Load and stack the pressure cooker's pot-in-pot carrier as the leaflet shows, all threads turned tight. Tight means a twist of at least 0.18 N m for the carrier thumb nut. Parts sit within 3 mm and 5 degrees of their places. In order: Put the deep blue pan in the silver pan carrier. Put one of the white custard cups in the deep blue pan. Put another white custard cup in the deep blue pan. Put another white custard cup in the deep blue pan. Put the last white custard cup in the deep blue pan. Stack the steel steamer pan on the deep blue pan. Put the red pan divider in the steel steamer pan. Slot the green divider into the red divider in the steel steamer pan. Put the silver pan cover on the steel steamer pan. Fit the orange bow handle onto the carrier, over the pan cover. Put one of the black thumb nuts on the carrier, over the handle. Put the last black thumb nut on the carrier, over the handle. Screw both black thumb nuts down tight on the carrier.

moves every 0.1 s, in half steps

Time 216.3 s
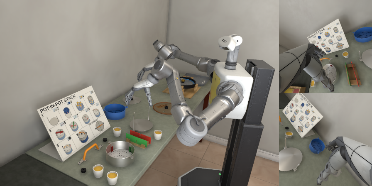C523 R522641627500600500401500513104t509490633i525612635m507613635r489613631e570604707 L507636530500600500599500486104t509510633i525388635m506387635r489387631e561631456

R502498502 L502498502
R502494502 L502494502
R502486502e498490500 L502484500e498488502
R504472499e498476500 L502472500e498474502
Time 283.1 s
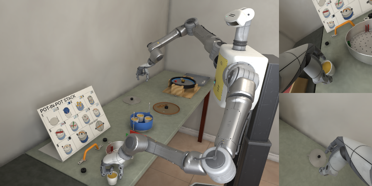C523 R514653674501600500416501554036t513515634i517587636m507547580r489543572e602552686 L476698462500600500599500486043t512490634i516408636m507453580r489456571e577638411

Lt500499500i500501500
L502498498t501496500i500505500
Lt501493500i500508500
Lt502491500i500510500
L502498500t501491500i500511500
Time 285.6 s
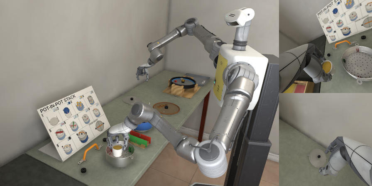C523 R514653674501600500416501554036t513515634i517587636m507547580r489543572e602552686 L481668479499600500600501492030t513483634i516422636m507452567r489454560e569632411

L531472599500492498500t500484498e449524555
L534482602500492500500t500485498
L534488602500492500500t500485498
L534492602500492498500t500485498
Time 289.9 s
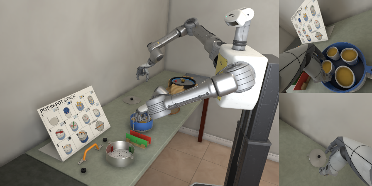C523 R514653674501600500416501554036t513515634i517587636m507547580r489543572e602552686 L514695582501600501597499524031t513484634i517422636m507452567r489454560e530627500

L502500498i500499500
hold
Lt500501500i500499500
Lt500503500i500497500
Lt499505500i500493500m500501504r500501503
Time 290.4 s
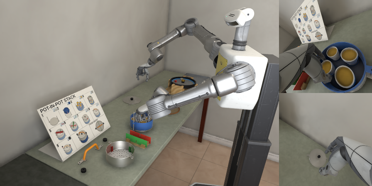C523 R514653674501600500416501554036t513515634i517587636m507547580r489543572e602552686 L514695582501600501597499524036t512487634i516419636m507452568r489454560e530627500

Lt500502500m500501506r500501506
Lt500499500m500500506r500501507
Lt501497500m500500507r500501506
Lt501497500m500500506r500501505
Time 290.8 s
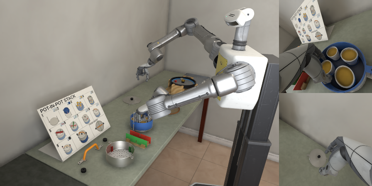C523 R514653674501600500416501554036t513515634i517587636m507547580r489543572e602552686 L514695582501600501597499524037t512487634i517414636m507453576r489455568e530627500

Lm500501505r500501504
Lr500501502
Lt500499500
L502494498
L502478498
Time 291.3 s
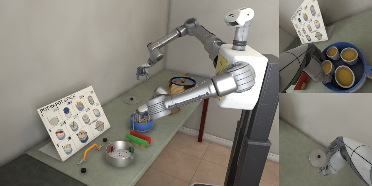C523 R514653674501600500416501554036t513515634i517587636m507547580r489543572e602552686 L514695582501600501597499524036t513486634i517414636m507453580r489457571e530627500

L501456496
L502432498e484468500
L500416498e472440504
L502408500e469424508
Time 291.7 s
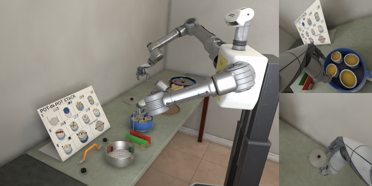C523 R514653674501600500416501554036t513515634i517587636m507547580r489543572e602552686 L513682581500600501597499524035t513485634i517414636m507453580r489457571e526620499

L502410498e469416508
L502424498e475422509
L502444498e481430511
L502468498e491460507
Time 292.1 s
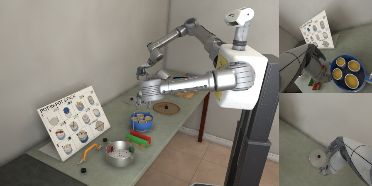C523 R514653674501600500416501554036t513515634i517587636m507547580r489543572e602552686 L513666581500600501597500524035t513485634i517414636m507453580r489457571e520603500

Le497484504
hold
hold
hold
Lt500503501i500496501m500500505
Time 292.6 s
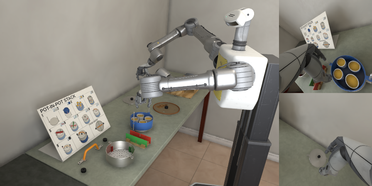C523 R514653674501600500416501554036t513515634i517587636m507547580r489543572e602552686 L514665581501600501597499524035t513485634i517414636m507453580r489457571e520601501

Lt498510501i503488501m499498522
Lt497518500i505481500m498476544
Lt497520498i507483499m500442547
Lt498515498i506489499m501440530
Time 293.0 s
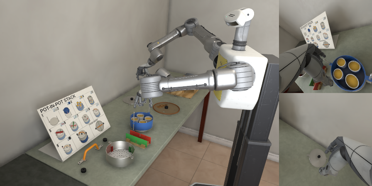C523 R514653674501600500416501554036t513515634i517587636m507547580r489543572e602552686 L514665581501600501597499524074t510502635i522395636m505429626r489457571e520601501

Li504493499m502463510
Lm501484500
hold
L501496496t501496501i501500500m500501500
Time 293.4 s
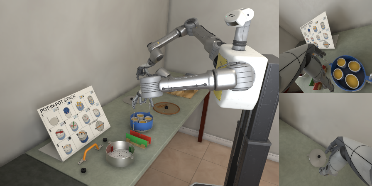C523 R514653674501600500416501554036t513515634i517587636m507547580r489543572e602552686 L514665581501600501597499524104t509510633i525389635m507389635r489457571e520601501

L496490486502496500500t501493501i500503500m500507500e495480495
L490484473502492500500t502490501i500506500m500511500e490462483
L481490448504488497500t502490500i500508499m500511500e488474459
L472498429505482495500t502490500m500511500e491498435
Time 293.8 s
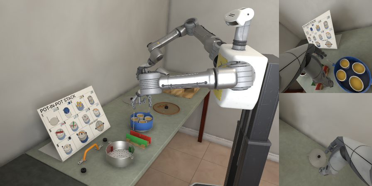C523 R514653674501600500416501554036t513515634i517587636m507547580r489543572e602552686 L511663576501600502596498529085t510499634i525398636m507400635r489457571e518596496

L469506417507478495500t502491500i500506499m500511500e494506426
L466512414505478495500t502490500i500507500m500511500
L466516414505478495500t502490500i500510500m500511500
L469518415505478495500t502490500i500510500m500510500
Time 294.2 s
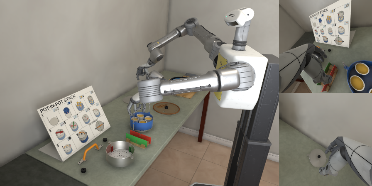C523 R514653674501600500416501554036t513515634i517587636m507547580r489543572e602552686 L503666558504600508590493544061t512487634i525407635m507414636r489457571e518598478

L469518415505478495500t502490500i500511500m500510500e508508426
L467518416505478495500t501491500i500511500m500511500e511502428
L467520416505478493500t501491500i500511500m500505500e513502432
L467520416505478493500t501492500i500511500m500505500
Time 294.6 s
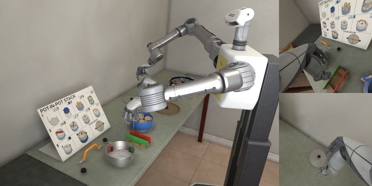C523 R514653674501600500416501554036t513515634i517587636m507547580r489543572e602552686 L497669543506599513582488556039t514477634i526419635m507425636r489457571e520599462

L466518414505478493500t500497500i500505500
L466518414505478495500m500501500
L467518416505478493500t500496499i500502499m500503499
L469518415503478494500t500499500i500502500m500501500
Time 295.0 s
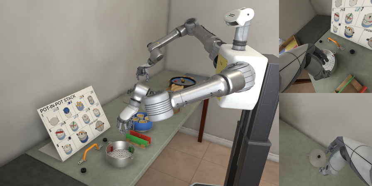C523 R514653674501600500416501554036t513515634i517587636m507547580r489543572e602552686 L489674523509598519569480569028t515472634i526427635m507428635r489457571e525601447

L467518416503478494500t500498500i500501500m500502500
L469522415505478493500t500494499i500503500m500503499r500500498
L467522416505478493500t500499500i500499500m500499500r500500501
L469524415503480492500t500501500i500500501r500500501
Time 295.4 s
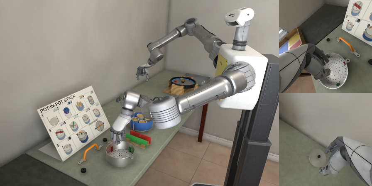C523 R514653674501600500416501554036t513515634i517587636m507547580r489543572e602552686 L481679505511597524556474579021t516467634i526429635m507431635r489457570e530602436

L469526419503480492500i500499501
L472528427503482494500i500501500
L479530446501488496500
L490526469502492498500
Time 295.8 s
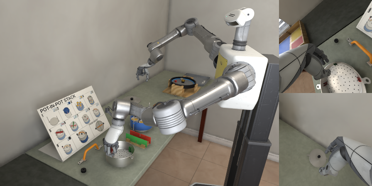C523 R514653674501600500416501554036t513515634i517587636m507547580r489543572e602552686 L475686490514595527544470585025t515470634i526429636m507429635r489457571e533603431

L496514488
L501504496
hold
hold
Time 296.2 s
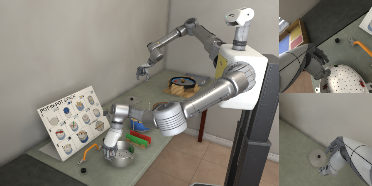C523 R514653674501600500416501554036t513515634i517587636m507547580r489543572e602552686 L474688489514595528542469585025t515470634i526429635m507429635r489457571e534604431

L502510498
L502524498498500500500e496510513
L504530499e494512515
L502530500
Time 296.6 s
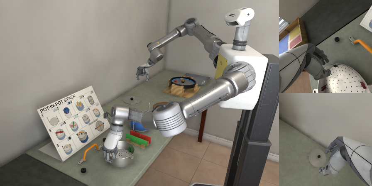C523 R514653674501600500416501554036t513515634i517587636m507547580r489543572e602552686 L474692489514595527542470585025t515470634i526429635m507429635r489457571e533606433

L502532498
L502532500
L502526500
L504520497
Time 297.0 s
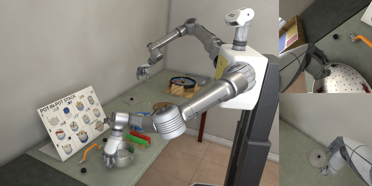C523 R514653674501600500416501554036t513515634i517587636m507547580r489543572e602552686 L474699489514595527542470585025t515470634i526429635m507429635r489457571e534610434

L504510497
hold
hold
Lt500498500i500504500m500503500
Lt501496500i500505500m500505500
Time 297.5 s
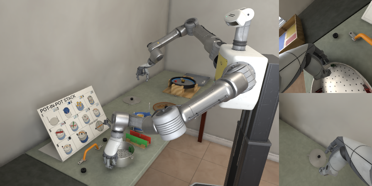C523 R514653674501600500416501554036t513515634i517587636m507547580r489543572e602552686 L474700489514595527542470585024t515469634i526430636m507429635r489457571e534611434

Li500505500m500505500
Lt500497501i500505500m500505500
Lt500497501i500505500m500505500
Lt501496500i500506500m500505500
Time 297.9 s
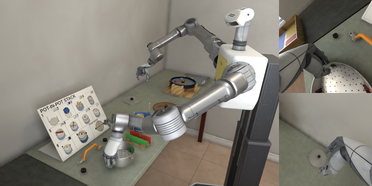C523 R514653674501600500416501554036t513515634i517587636m507547580r489543572e602552686 L474700489514595527542470585013t516465635i526436636m507436635r489457571e534611434

Lt501494500i500506500m500505500
Lt501494500i500506500m500505500
Li500505500m500505500
Lt501495500i500501500m500505500
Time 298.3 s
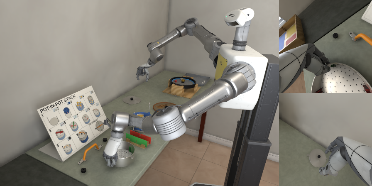C523 R514653674501600500416501554036t513515634i517587636m507547580r489543572e602552686 L474700489514595527542470585001t517460635i526442636m507442636r489457571e534611434

Lt501495498i499504498m500502498
Lt501486495i498507497m500504497r500500497
Lt502479491i497511495m499508494
Lt502479491i497511495m499509495r500500497
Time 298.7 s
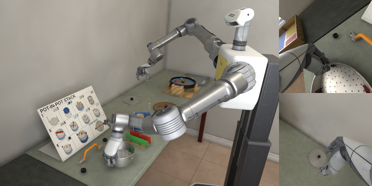C523 R514653674501600500416501554036t513515634i517587636m507547580r489543572e602552686 L474701489514595527542470585000t517457634i526443635m507443635r489457569e534611434

Lt502480492i497512496r500500497
L502488498t502480492r500500497
L502472498t502480492r500500497
L502450500t502480492i497511495r500499497
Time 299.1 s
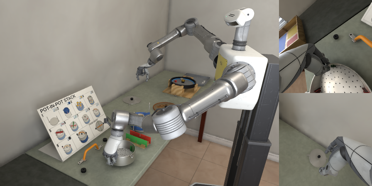C523 R514653674501600500416501554036t513515634i517587636m507547580r489543572e602552686 L474697489513595527542470585000t517458634i526444636m506443634r489456565e534610434

L502424500t502480492r500499497
L503406504502502500500t502479492r500499497e492448487
L504398514502506500500t502480492r500499497e489444493
L506398529500510500500t501480492e486450504
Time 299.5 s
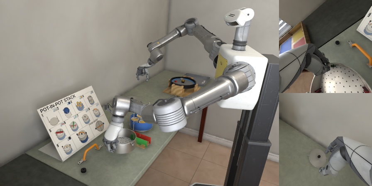C523 R514653674501600500416501554036t513515634i517587636m507547580r489543572e602552686 L475677491513596526545470584000t517457634i526444636m506443634r489455561e533600430

L508402545498516500500t501480492r500499499e482452515
L513418565498524500500t501480492r500499499e476464529
L515434583498532502500t501480492m500508496e471476542
L519454594498536502500t501480492e469484553
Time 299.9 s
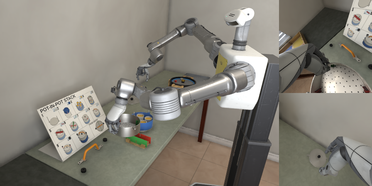C523 R514653674501600500416501554036t513515634i517587636m507547580r489543572e602552686 L477661506516596521561473575000t517457634i526444636m507443634r489454560e529592435

L519470600498536502500t501480492e468490561
L520482602498538502500t501480492
L517490601498538502500t501480492
L517494601498538500500t501480492
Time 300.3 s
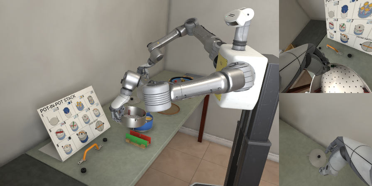C523 R514653674501600500416501554036t513515634i517587636m507547580r489543572e602552686 L481659528519597513580476555000t517457634i526444636m508443635r489454560e522591449

L520494602500538500500t501480492e476504578
L520494602500538500500t501480492e480498575
L519494600500538500500t501480492e482498579
L519494600502538498500t501480492e486500579
